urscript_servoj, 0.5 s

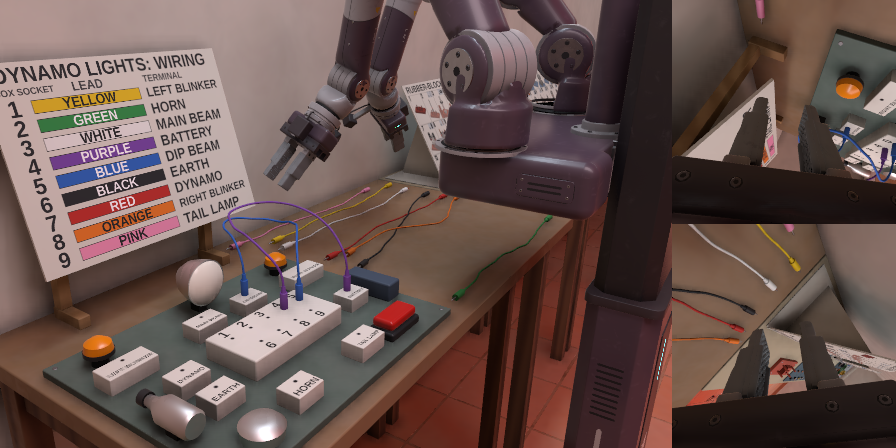R joints -14 39 16 108 106 -46 22, 458 -248 163, 19 -66 -73, 80 -32 50, 32. L joints -23 33 23 106 105 -42 0, 459 174 164, 32 57 -76, -95 13 -30, 32. Torso joints 804. Base. Camera -266 1005 468, 55 -77 -34, -81 -58 0
servoj([-0.2445, 0.6805, 0.2739, 1.8818, 1.8447, -0.7952, 0.3892]) # right
rq_move(170) # right
servoj([-0.4074, 0.5763, 0.3990, 1.8457, 1.8356, -0.7330, -0.0036]) # left
rq_move(169) # left
set_torso([0.804])
set_base([0.000, 0.000, 0.0000])

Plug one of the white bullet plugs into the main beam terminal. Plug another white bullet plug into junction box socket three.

servoj([-0.0856, 1.0102, 0.2087, 1.6445, 1.8056, -0.9561, -0.1808]) # right
servoj([-0.5397, 1.1330, 0.1928, 1.3354, 2.2597, -1.2384, -0.4273]) # left
set_base([0.000, 0.000, -0.0001])
